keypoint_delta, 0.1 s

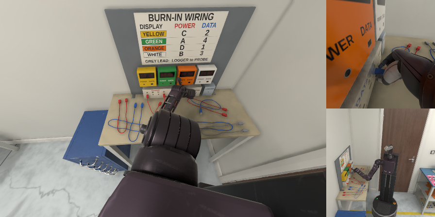R 183 556 570, 1 78 63, 100 2 -5, 9, tips 9 26 103, 12 57 105, 5 38 53, -8 36 48, -18 35 43. Base. Head -78 52. Camera 605, 0 79 61, 100 0 0

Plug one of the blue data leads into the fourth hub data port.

R506481484483499498496499502t503494501i500502500m500500505r500497504l500498505 B500500500
